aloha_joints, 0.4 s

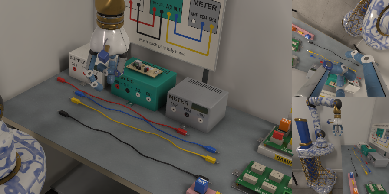R joints -10 -14 -41 117 -10 74 -117, 293 -185 317, 0 0 -100, 0 100 0, 33, tips 0 26 105, 20 12 147, -20 12 147. Torso joints 529. Base. Camera -449 -761 863, 72 46 -53, 56 -82 6
[-0.180, -0.248, -0.716, 2.041, -0.169, 1.294, -2.045, 0.23, 0.000, 0.026, 0.105, 0.020, 0.012, 0.147, -0.020, 0.012, 0.147, 0.529, 0.000, 0.000, 0.000]

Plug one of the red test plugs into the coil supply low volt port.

[-0.180, -0.246, -0.717, 2.040, -0.167, 1.292, -2.046, 0.22, 0.000, 0.026, 0.108, 0.020, 0.012, 0.147, -0.020, 0.012, 0.147, 0.529, 0.010, -0.001, 0.014]
